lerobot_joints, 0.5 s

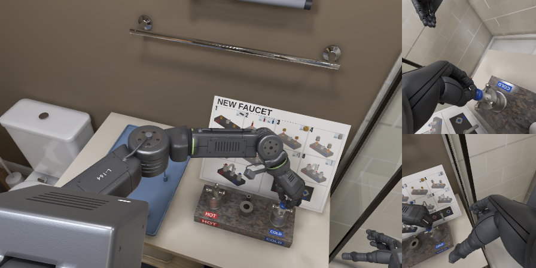R joints 10 76 -1 123 79 -54 76, 487 -277 260, 16 74 -65, 92 -35 -18, 81, tips 13 -10 103, 18 89 104, 3 90 105, -11 90 102, -24 88 86. L joints 85 5 -93 55 117 -57 -58, 574 -97 145, 8 -1 -100, 14 99 0, 0, tips 13 -38 102, 19 -45 104, 5 -44 103, -8 -34 52, -17 -33 47. Torso joints 761. Base. Camera 69 -142 885, 58 38 -72, 56 -83 1
{"right_j1.pos": 9.7, "right_j2.pos": 76.3, "right_j3.pos": -0.7, "right_j4.pos": 122.9, "right_j5.pos": 79.2, "right_j6.pos": -54.1, "right_j7.pos": 76.1, "right_grip.pos": 100, "right_thumb_x.pos": 12.5, "right_thumb_y.pos": -10.4, "right_thumb_z.pos": 103.3, "right_index_x.pos": 17.7, "right_index_y.pos": 89.0, "right_index_z.pos": 104.3, "right_middle_x.pos": 3.3, "right_middle_y.pos": 89.6, "right_middle_z.pos": 105.3, "right_ring_x.pos": -10.5, "right_ring_y.pos": 89.9, "right_ring_z.pos": 102.2, "right_little_x.pos": -23.6, "right_little_y.pos": 87.9, "right_little_z.pos": 85.7, "left_j1.pos": 85.3, "left_j2.pos": 4.9, "left_j3.pos": -93.5, "left_j4.pos": 55.3, "left_j5.pos": 116.7, "left_j6.pos": -57.5, "left_j7.pos": -58.4, "left_grip.pos": 0, "left_thumb_x.pos": 13.4, "left_thumb_y.pos": -38.1, "left_thumb_z.pos": 102.1, "left_index_x.pos": 19.3, "left_index_y.pos": -45.4, "left_index_z.pos": 104.3, "left_middle_x.pos": 5.2, "left_middle_y.pos": -43.8, "left_middle_z.pos": 103.3, "left_ring_x.pos": -8.2, "left_ring_y.pos": -33.7, "left_ring_z.pos": 52.4, "left_little_x.pos": -17.3, "left_little_y.pos": -32.7, "left_little_z.pos": 47.4, "t1.pos": 760.6, "forward.pos": 0.0, "left.pos": 0.0, "turn_left.pos": 0.0}

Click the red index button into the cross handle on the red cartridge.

{"right_j1.pos": 9.6, "right_j2.pos": 76.4, "right_j3.pos": -0.7, "right_j4.pos": 123.1, "right_j5.pos": 79.1, "right_j6.pos": -54.0, "right_j7.pos": 76.3, "right_grip.pos": 100, "right_thumb_x.pos": 12.5, "right_thumb_y.pos": -10.3, "right_thumb_z.pos": 103.3, "right_index_x.pos": 17.8, "right_index_y.pos": 89.0, "right_index_z.pos": 104.3, "right_middle_x.pos": 3.3, "right_middle_y.pos": 89.6, "right_middle_z.pos": 105.3, "right_ring_x.pos": -10.6, "right_ring_y.pos": 89.9, "right_ring_z.pos": 102.2, "right_little_x.pos": -23.6, "right_little_y.pos": 87.8, "right_little_z.pos": 85.8, "left_j1.pos": 90.1, "left_j2.pos": 19.6, "left_j3.pos": -94.3, "left_j4.pos": 72.2, "left_j5.pos": 115.3, "left_j6.pos": -56.3, "left_j7.pos": -50.4, "left_grip.pos": 64, "left_thumb_x.pos": 12.2, "left_thumb_y.pos": -7.1, "left_thumb_z.pos": 104.8, "left_index_x.pos": 19.8, "left_index_y.pos": -71.9, "left_index_z.pos": 105.5, "left_middle_x.pos": 5.3, "left_middle_y.pos": -72.2, "left_middle_z.pos": 105.6, "left_ring_x.pos": -8.1, "left_ring_y.pos": -33.7, "left_ring_z.pos": 55.1, "left_little_x.pos": -17.2, "left_little_y.pos": -32.7, "left_little_z.pos": 48.1, "t1.pos": 760.9, "forward.pos": -0.2, "left.pos": 0.2, "turn_left.pos": 0.0}
